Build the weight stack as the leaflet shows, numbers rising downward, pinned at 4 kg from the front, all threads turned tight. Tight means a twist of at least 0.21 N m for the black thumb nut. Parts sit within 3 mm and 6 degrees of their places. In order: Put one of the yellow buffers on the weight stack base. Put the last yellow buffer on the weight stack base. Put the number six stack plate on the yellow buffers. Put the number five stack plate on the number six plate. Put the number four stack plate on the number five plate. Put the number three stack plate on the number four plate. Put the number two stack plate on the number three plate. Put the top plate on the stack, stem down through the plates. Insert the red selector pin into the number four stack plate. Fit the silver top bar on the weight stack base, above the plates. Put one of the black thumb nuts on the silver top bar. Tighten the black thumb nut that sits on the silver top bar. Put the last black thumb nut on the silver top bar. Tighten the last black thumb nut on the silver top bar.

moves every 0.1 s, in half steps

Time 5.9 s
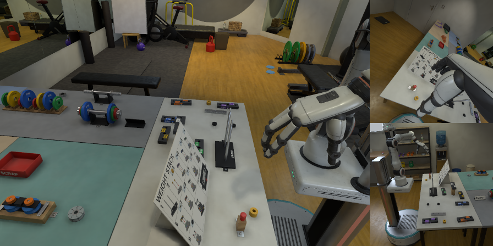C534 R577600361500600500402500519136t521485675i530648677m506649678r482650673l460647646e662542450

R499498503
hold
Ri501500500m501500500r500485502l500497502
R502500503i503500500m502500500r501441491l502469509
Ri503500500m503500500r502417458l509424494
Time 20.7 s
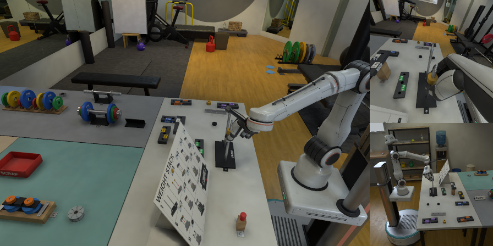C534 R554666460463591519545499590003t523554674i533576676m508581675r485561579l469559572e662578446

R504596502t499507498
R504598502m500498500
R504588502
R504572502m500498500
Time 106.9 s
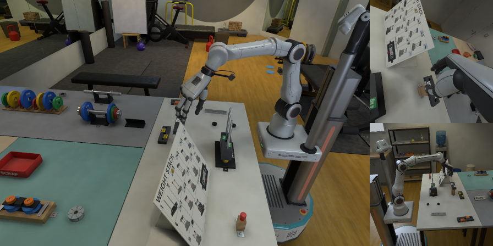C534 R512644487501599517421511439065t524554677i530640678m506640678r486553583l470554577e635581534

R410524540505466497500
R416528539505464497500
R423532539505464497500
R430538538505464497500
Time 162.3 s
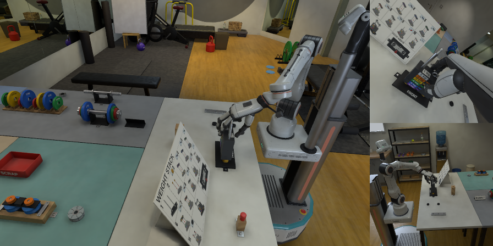C534 R565666474488599507401488504062t528555676i534638679m505638679r487554583l470554577e666579553

Rr501499499
Rr499499499
Rr498499500
R502492503t493478501i499500499m504497499r499504511l500502508
R505482501i499494499m504491499
R507460501i500493499m503490499
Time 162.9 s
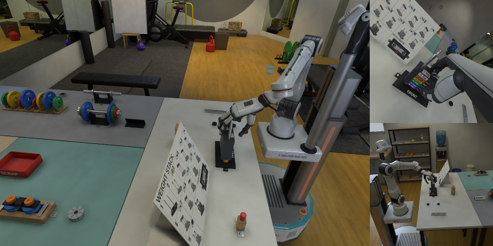C534 R566664474488599508401487504078t522536677i534636678m509635678r486556591l470556584e666579553

R503434505t498496500i500503500m500501500
R501408506t500510498i500500501m500497500r500501500l501500499
R499392505t500509498r500502498l501500497
R494388494500498500500t501508498i500497500r500501497l500500496
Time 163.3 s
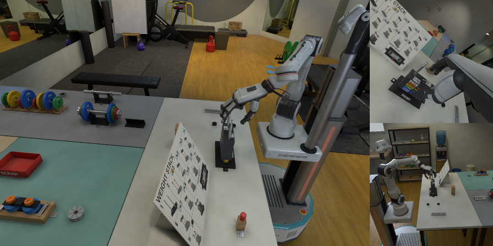C534 R565644474488599507401487504070t522543675i534636679m509631678r486557591l470556583e668580556

R485394478500494500500i500498500m500498500r500501497
R479416455503486501500t500503499i500498500r500501497l500501498
R474446425505478501500t499489502i500500499m500495500r500500504l501500504
R470484407507474501500i500494499m500490500r500499505l501499504
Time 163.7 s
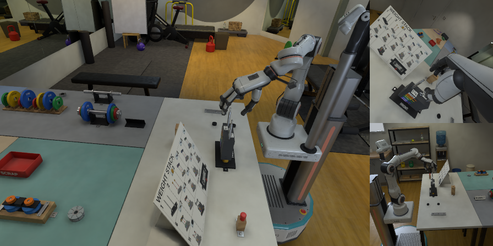C534 R561629462486599509401487491070t521539676i534633678m509627678r486558591l470556583e663578550

R464516405505472501500i500491499m500488500
R460540410503470501500i500489500m500488500
R461554419502470499500i500488500m500488500
R457566425503470498500i500488500m500488500
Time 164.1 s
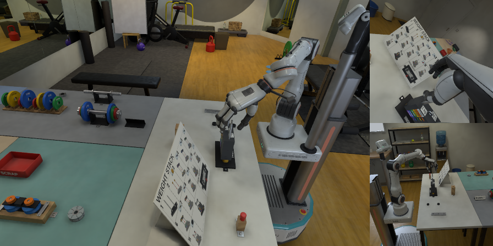C534 R552638442486598511405490469060t521533676i534619678m509611678r486557593l470555584e653578536

R457574432502472496500i500488500m500487500
R461578439502474496500i500488500m500494500
R463578447503476498500t500496500i500488500m500495500
R471564461502480499500t501507499i500497500m500495499r500500499
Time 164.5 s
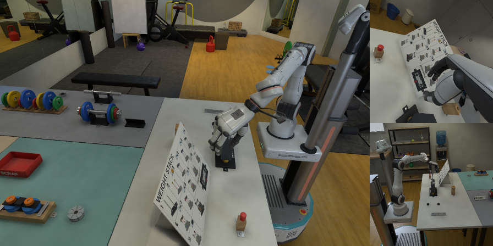C534 R543655429487598514412495452049t521532677i534603678m509601678r486557593l470555584e643581523

R482542476500488500500t502524494i499492498m500487496r500501496l500501497
R493522488498494501500t500501500i500496500m500500499r500500501l500500501
Rt500503499i500493499m500498499r499500500l500500499
R501500502t499486503i501500501m500506502r500500502l500500502
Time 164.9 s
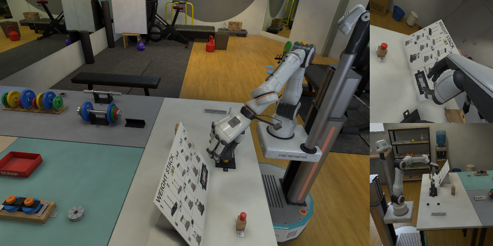C534 R541659427487598513415495448034t522541675i533597677m509596676r486557593l470555584e640582520

Rr500500501
Ri500502501
B497503500
B487509499
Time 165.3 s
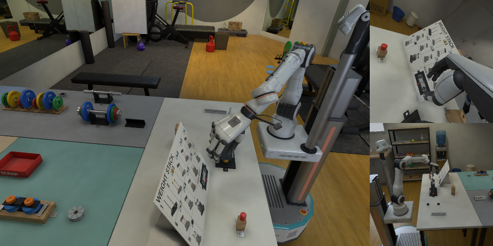C534 R542659426487598513415495448045t521533677i534599678m509599678r486557594l469556585e640582520

B473516499
B461523499
B456527499
B455528498
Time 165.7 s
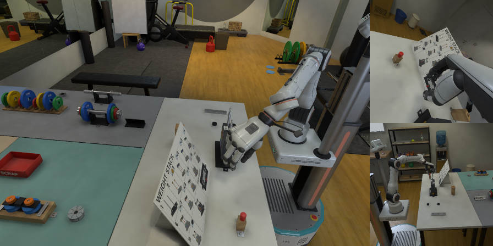C534 R558659414486598513414495448045t521533677i534599678m509599678r486557594l469556585e654582509

B459526498
B468520499
B480512499
hold
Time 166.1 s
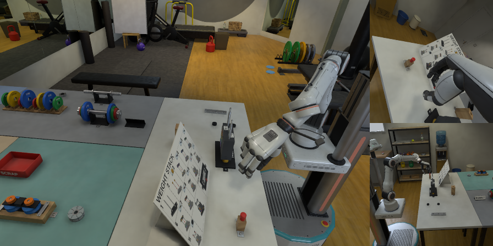C534 R569659406486598513414495449045t521533677i534599678m509599678r486557594l469556585e668582499

hold
hold
hold
hold
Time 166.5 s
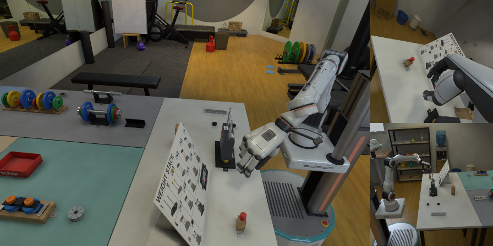C534 R568659406487598513414495449045t521533677i534599678m509599678r486557594l469556585e668582499

hold
R501498502
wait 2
R494500490503496501500
R487500473504490500500
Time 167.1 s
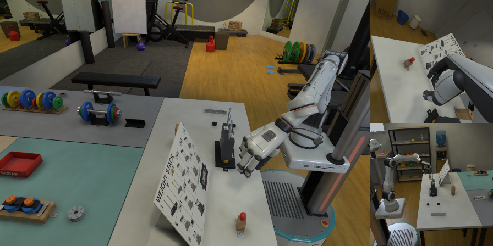C534 R568659405486598514415495448045t521533677i534599678m509599678r486557594l469556585e667583498

R476500447507482501500
R466500425507474501500
R462504409507468501500
R459508404505466501500
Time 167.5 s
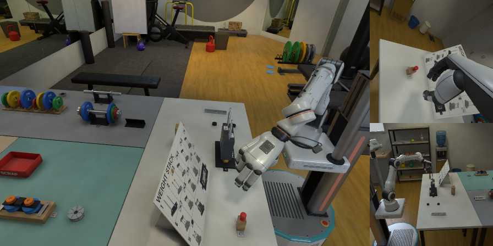C534 R562660393484597517424499436045t521533677i534599678m509599678r486557594l469556585e657590486

R459518413502468503500
R464528429499472503500
R476530458497482502500
R489526485
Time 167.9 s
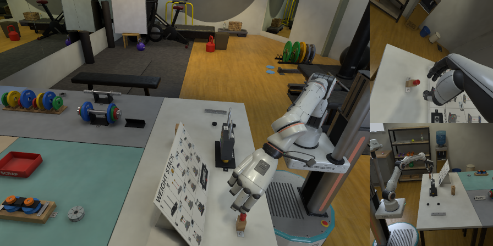C534 R553666374480597517440501420045t521533677i534599678m509599678r486557594l469556585e647601474

R498514501497498502500
hold
R501496502
hold
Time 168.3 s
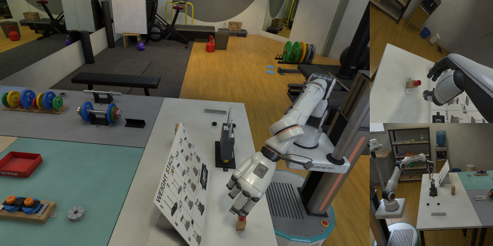C534 R553668374479597515441500419045t521533677i534599678m509599678r486557594l469556585e647601474

R503500501
R507506496
R513512490
R517524486
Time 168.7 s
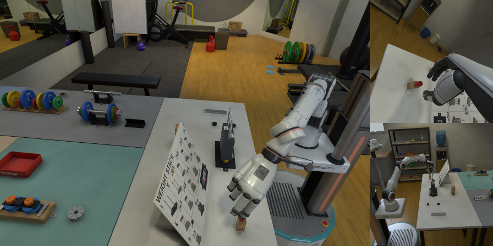C534 R554670373479597515441500419045t521533677i534599678m509599678r486557594l469556585e647601474

R517534486498498501500
R511538491
R506534499
R503528501
